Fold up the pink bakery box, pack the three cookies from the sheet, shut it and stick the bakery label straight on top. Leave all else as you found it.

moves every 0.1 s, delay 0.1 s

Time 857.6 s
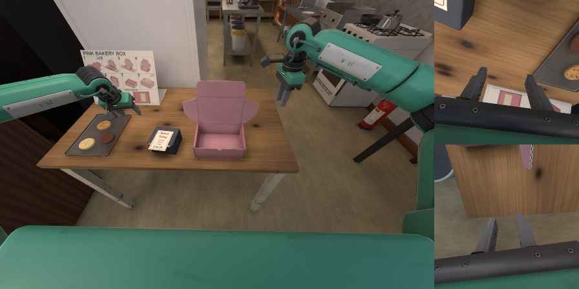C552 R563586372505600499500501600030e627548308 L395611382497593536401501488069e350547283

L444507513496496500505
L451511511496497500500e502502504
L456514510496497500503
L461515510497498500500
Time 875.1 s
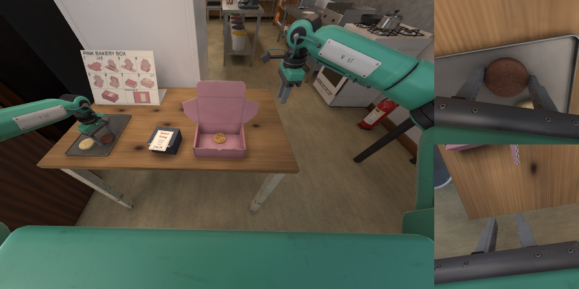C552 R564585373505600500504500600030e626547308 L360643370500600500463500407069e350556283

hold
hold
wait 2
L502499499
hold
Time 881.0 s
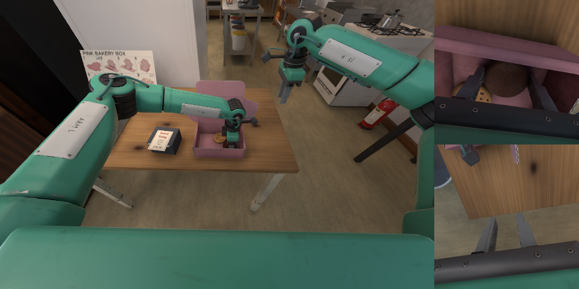C552 R564585372505600500504500600030e626547308 L516643357500600500497500400070e432557335

hold
hold
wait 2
L499491499
L497481499e499489500
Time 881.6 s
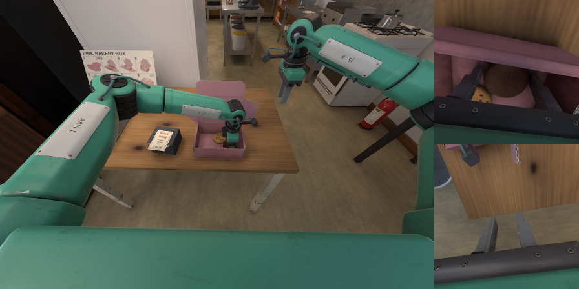C552 R564585372505600500504500600030e626547308 L516643357500600500497500400078e432556335

L496469499e494480499
L495459499
L492451499
L486451498499501500500
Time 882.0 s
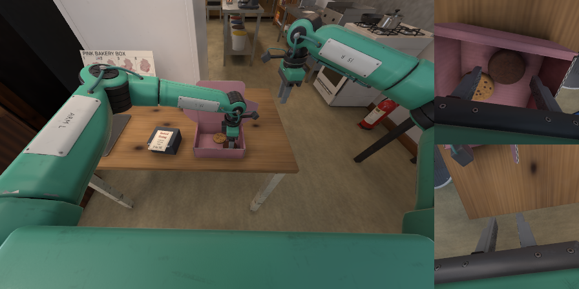C552 R564585372505600500504500600030e626547308 L515630357500600501496501400078e428547334

L472461498499503500500
L455474499500505500500
L440485499500507500500
L431492499500508501500
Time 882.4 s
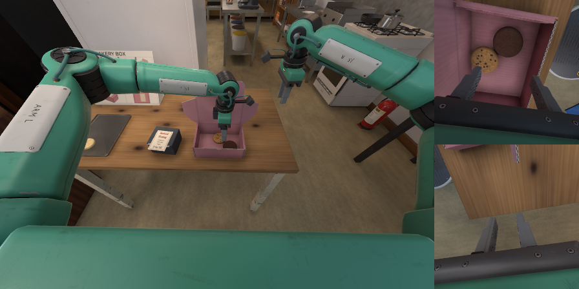C552 R563586372505600500504500600030e625547308 L501615357500600501491501400078e410540330

L429495499499509501500e442497478
L428495498499509501500e443498474
L429494498500509500500e444500470
L428495498500509500503e445502466
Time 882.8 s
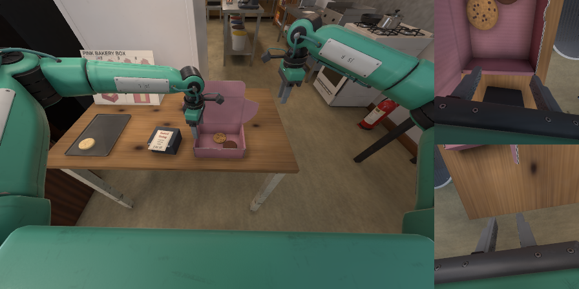C552 R564585372505600500504500600030e626547308 L472613357500600500479500402078e386539319

L428496499500509500500
L428497499500508501500
L429498500500508501500
L430500500500509501500e464506462
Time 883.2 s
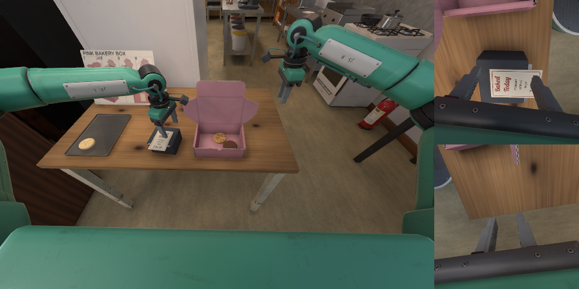C552 R564585373505600500504500600030e626547308 L443612357500600501466501406081e365542303

L430502500500509501500e469505463
L430503501500509501500
L429505501500509501500
L430506501500509501503
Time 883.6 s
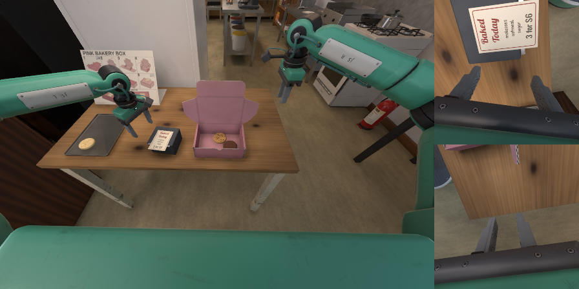C552 R564585373505600500504500600030e626547308 L414613358500600501454501411081e352545287

L432506501500508501500
L438506501500508500504
L444508502500507501500e492503483
L451509502500507501500
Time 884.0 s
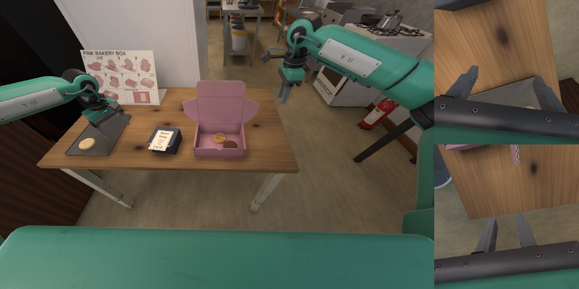C552 R564585373505600500504500600030e626547308 L386616359501600500444501417088e346549275

L456509502500506501500
L459511501500505501500
L460511502500505501500
L460511502500505501500
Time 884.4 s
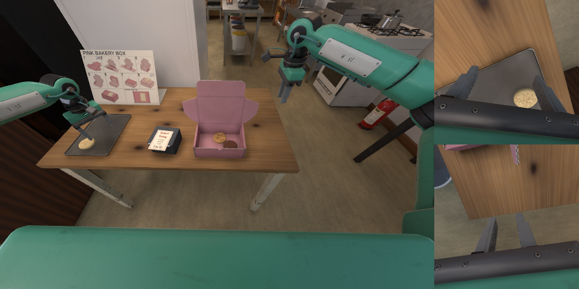C552 R564585373505600500504500600030e626547308 L368621360500600500437500422088e344550272

L461511502501505500500
L462511502501505500500
L461511502500506501500
L462510502500506501500e503500508
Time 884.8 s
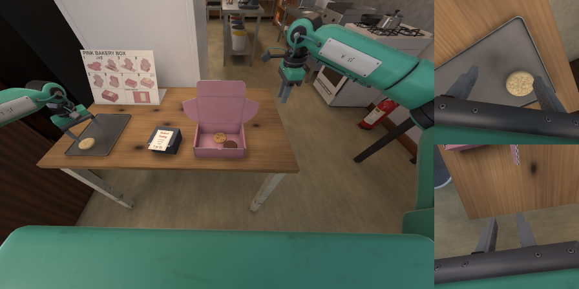C552 R564585373505600500504500600030e626547308 L351626362501600500431500427088e344553271

L468508501501504501500
L474505501501503501500
L486503500
hold
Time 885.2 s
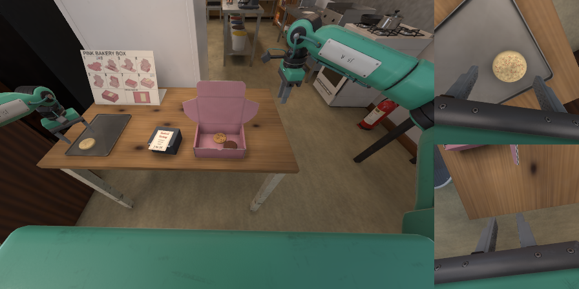C552 R564585373506600500504500600030e626547308 L338630363500600500427500432088e345553272

L501499499
hold
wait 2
L502498499
hold
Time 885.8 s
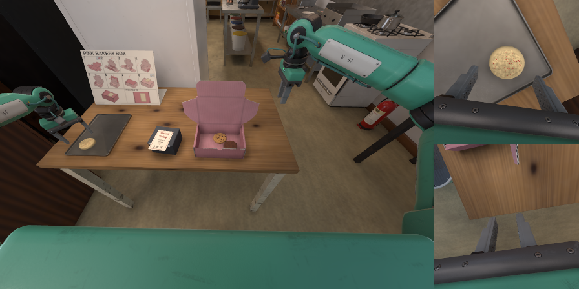C552 R564585373506600500504500600030e626547308 L338631363500600500427500432088e345553272

L502498499
hold
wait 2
L501504497
L501511496
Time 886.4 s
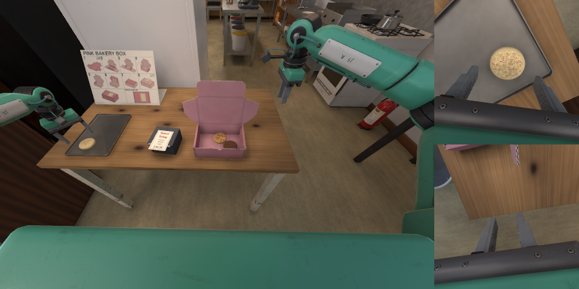C552 R564585373506600500504500600030e626547308 L338630363500600500427500432088e344553272

L501517496
L501519497
L501518497
L501515498
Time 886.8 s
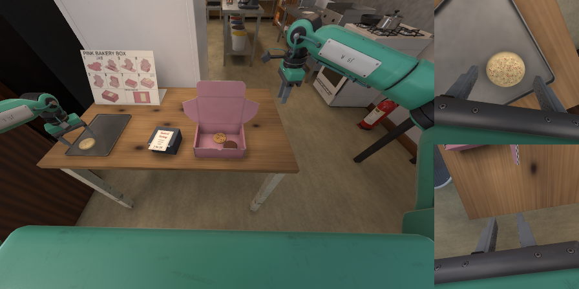C552 R564585373506600500504500600030e626547308 L338638361500600500427500432088e345556273

L501511499
L501507499
L501503499
hold
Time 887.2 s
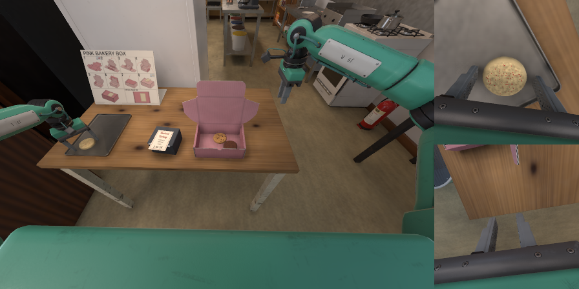C552 R564585373506600500504500600030e626547308 L338643361500600500427500432088e345557273

hold
L501498499500500500497
L501499499500500500496
hold
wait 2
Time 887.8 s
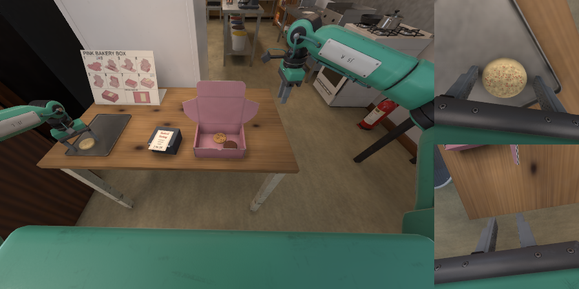C552 R564585373506600500504500600030e626547308 L338643361500600500427500432088e345557274

hold
L501498499500500500497
hold
L501498499500500500497
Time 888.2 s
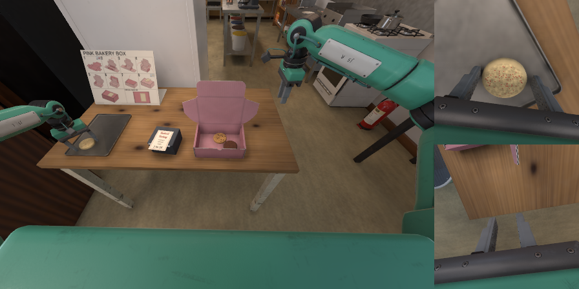C552 R564585373506600500504500600030e626547308 L338643361500600500427500432081e345557274

hold
L500498499500500500497
hold
L501499499500500500497
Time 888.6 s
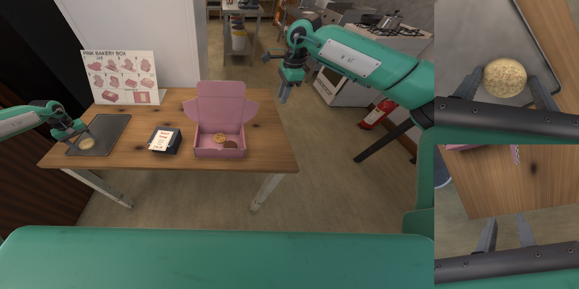C552 R564585373506600500504500600030e626547308 L338643361500600500427500432075e345557274

hold
L501498499500500500497
hold
L501498499500500500497
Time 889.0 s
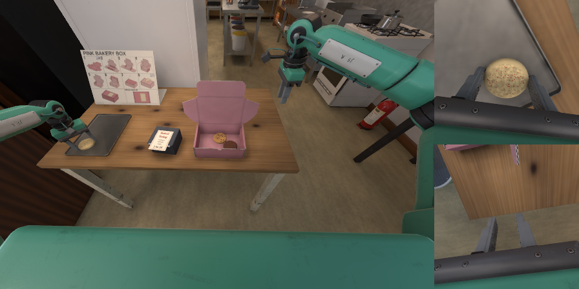C552 R564585373506600500504500600030e626547308 L338643361500600500427500432069e345557274

hold
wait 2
L501490499
L502481499
L509475498500499500500
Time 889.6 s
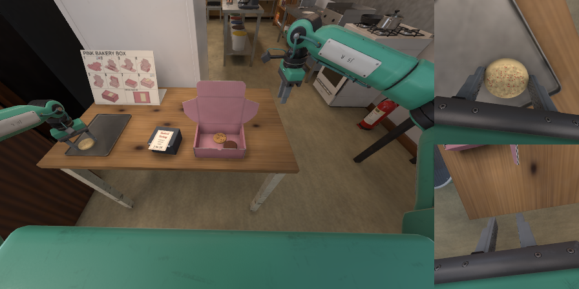C552 R564585373506600499504500600030e626547308 L338641361500600500427500432069e345556273

L519473497500498500500
L534475496500495500500
L547478494500493500500e499493496
L554481493500492500500e500493499
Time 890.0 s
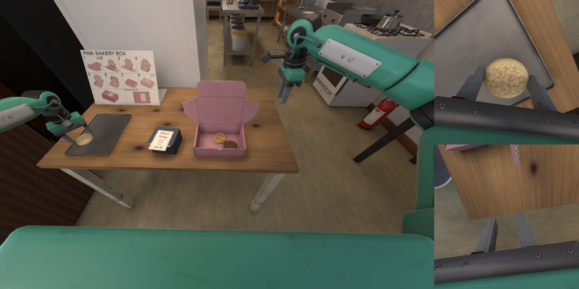C552 R564585373506600500504500600030e626547308 L348631360500600500430500428069e344554270

L556481493500492500500e502493505
L555482493500492500500e503493507
L556482493500493499500
L556482493500493499500
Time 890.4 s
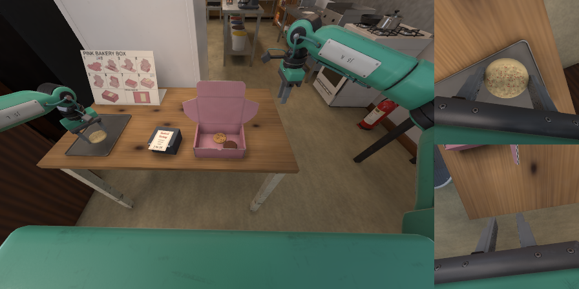C552 R564585373506600499504500600030e626547308 L371624357499600500439500421069e344551271

L556481494499492499500
L559482495499491499500
L560483497500491499500e513490527
L563484500500491500500e518487534
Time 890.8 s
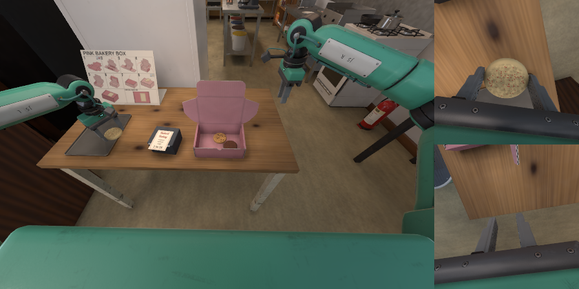C552 R564585373506600500504500600030e626547308 L394617355500600500449500414069e347548278

L565485503500490500500e521487537
L567488504500490499500e526489541
L567491504500490499500e530489542
L566495502500490499500
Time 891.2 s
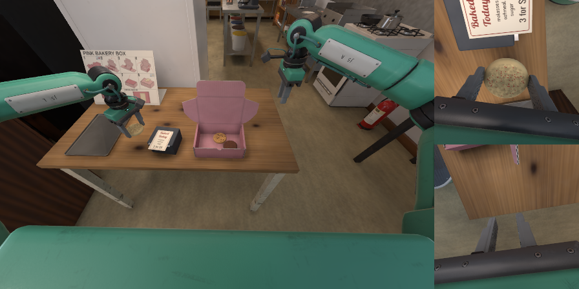C552 R564585373505600499504500600030e626547308 L421611356500600500462500408069e357542294

L568500501500490499500
L568504501500490500500
L567508500500490500500e545497542
L568508500500491499500e548496539
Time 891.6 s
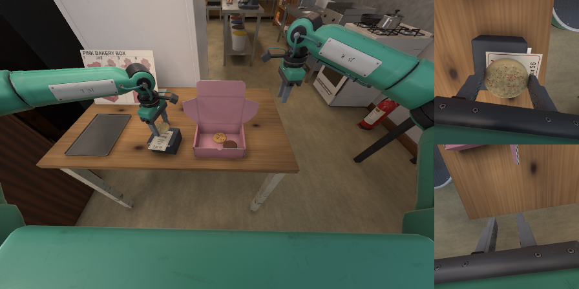C552 R564585373505600500504500600030e626547308 L448612357499600499475499403069e374540311

L568508500500491499500
L567508500501491500500
L566507500501491500500
L555506499500492499500
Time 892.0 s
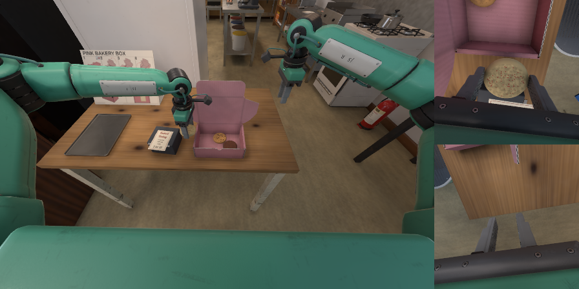C552 R564585372505600500504500600030e626547308 L476616357499600500489500401069e396540325

L542505499500494499500
L523502499
L507500499501499499500
hold
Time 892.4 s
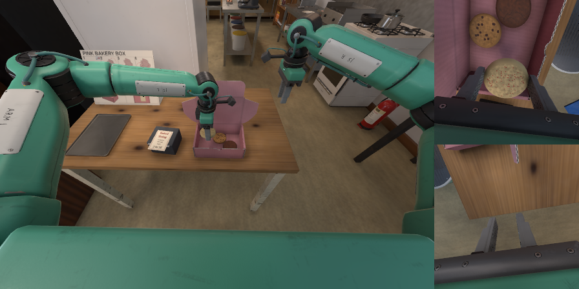C552 R564585372505600500504500600030e625547308 L491618357500600499496499400069e405542329

hold
hold
hold
L499499500
